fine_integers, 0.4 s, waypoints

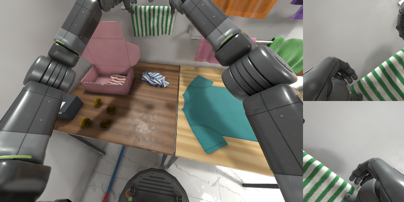R 827 7 1131, 71 4 -71, 71 4 71, 29, tips 15 25 125, 21 69 125, 4 69 125, -13 70 121, -27 71 109. L 821 197 1133, 69 -13 -71, -70 13 -71, 30, tips 15 -24 124, 21 -69 125, 4 -69 125, -13 -69 121, -27 -72 109. Base. Head 8 42. Camera 163 13 1251, 61 10 -79, 14 -99 -2
82747,701,113077,17129,18213,7535,2878,1481,2501,12452,2103,6873,12538,380,6884,12537,-1268,6969,12116,-2732,7137,10929,82104,19726,113334,-16123,19403,-8032,2954,1507,-2433,12435,2117,-6890,12505,412,-6885,12511,-1259,-6942,12150,-2723,-7151,10934,0,0,0,1403,7354

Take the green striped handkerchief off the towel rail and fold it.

83143,756,113077,17255,18160,7487,2951,1473,2572,12452,2105,6868,12540,377,6878,12540,-1272,6998,12121,-2734,7120,10928,82142,19726,113358,-16045,19344,-8071,2963,1497,-2460,12405,2113,-6827,12519,411,-6845,12534,-1262,-6935,12153,-2722,-7178,10924,70,67,1,1406,7355
